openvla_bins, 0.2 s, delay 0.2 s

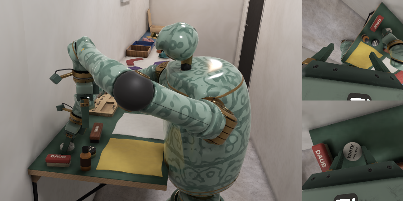R -339 180 1242, -40 85 36, 10 -35 93, 55. L -212 49 977, -6 93 36, -23 -37 90, 110. Base. Camera 674, 6 -93 -36

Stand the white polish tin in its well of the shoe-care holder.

128 128 128 128 128 128 113 128 128 128 128 128 128 255 128 128 128
